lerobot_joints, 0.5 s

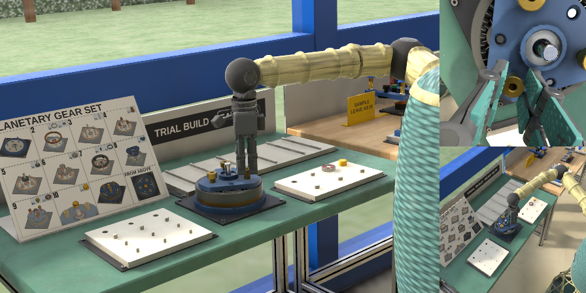R joints 102 49 85 113 -81 -91 -155, 680 -176 110, 0 0 -100, 63 -78 0, 23. Torso joints 560. Camera -224 1076 615, 59 -75 -28, -79 -61 -6
{"j1.pos": 101.7, "j2.pos": 48.8, "j3.pos": 85.2, "j4.pos": 112.5, "j5.pos": -81.4, "j6.pos": -90.6, "j7.pos": -155.3, "grip.pos": 20, "t1.pos": 559.8}

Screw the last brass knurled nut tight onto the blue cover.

{"j1.pos": 102.9, "j2.pos": 48.7, "j3.pos": 83.3, "j4.pos": 112.6, "j5.pos": -81.2, "j6.pos": -89.4, "j7.pos": -113.0, "grip.pos": 11, "t1.pos": 558.8}
